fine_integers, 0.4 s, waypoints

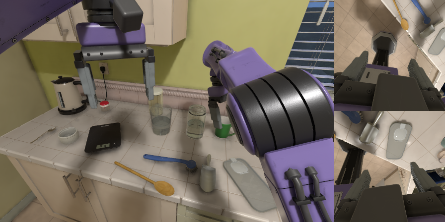R 490 -374 265, -33 -15 -93, 24 -97 8, 94. L 422 -39 431, 0 0 -100, 0 -100 0, 94. Head -19 30. Camera 136 -30 558, 82 -28 -51, -33 -95 0
48962,-37382,26499,29588,3335,-5259,9400,42237,-3871,43144,31414,-2,32,9400,-3317,5299

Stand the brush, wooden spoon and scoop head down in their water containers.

54597,-25321,14699,26612,8303,-7162,9400,42221,-3842,43153,31405,-3,24,9400,-3317,5309
